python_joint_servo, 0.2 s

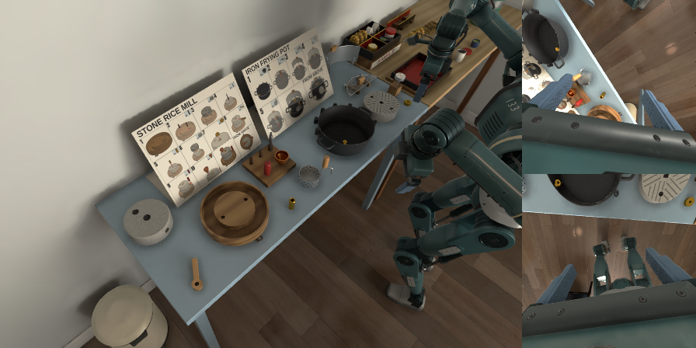R joints 113 17 -83 103 -65 98 -92, 352 -7 320, 0 0 -100, 0 -100 0, 110. L joints 25 113 -1 110 -49 92 -135, 327 388 359, 14 -26 -95, -41 86 -30, 110. Torso joints 429. Base. Camera 374 1025 1032, 29 -53 -80, -87 -49 1
right.servo_j([1.978, 0.303, -1.445, 1.789, -1.134, 1.714, -1.598])
right.gripper.move(0.110)
left.servo_j([0.430, 1.972, -0.025, 1.915, -0.863, 1.602, -2.349])
left.gripper.move(0.110)
torso.move(0.429)
base.move(0.000, 0.000, 0.000)

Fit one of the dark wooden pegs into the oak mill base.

right.servo_j([1.980, 0.301, -1.445, 1.786, -1.132, 1.717, -1.599])
left.servo_j([0.553, 1.877, -0.189, 1.843, -0.906, 1.600, -2.305])
torso.move(0.428)
